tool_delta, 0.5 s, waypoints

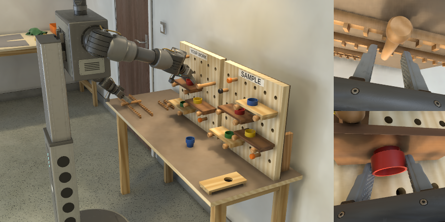R 131 786 2394, 46 70 54, -77 2 63, 48. L -268 1028 2714, 65 70 31, -44 0 90, 38. Base. Camera 1076, 0 38 93, 100 1 0

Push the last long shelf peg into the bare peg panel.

R505500506500500500518 L500500538500501500462 B500500500
